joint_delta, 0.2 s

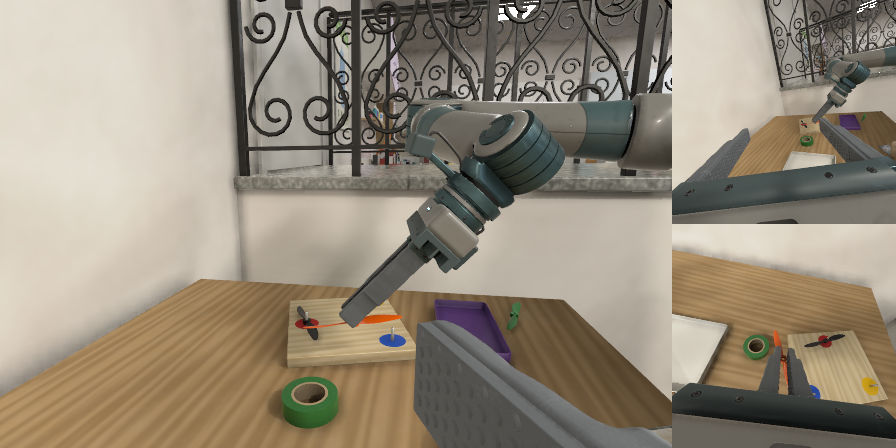R joints 95 22 -100 124 -132 93 107, 624 -46 89, 68 -3 -73, -5 -100 -1, 12. L joints 37 44 0 87 -60 80 -56, 652 323 227, 29 -95 -7, -96 -29 -5, 128. Torso joints 585. Camera 606 381 277, 9 -98 -18, -100 -9 -1

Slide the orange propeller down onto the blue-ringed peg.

R488468500549514582589488 L501500499501500499502500 T499
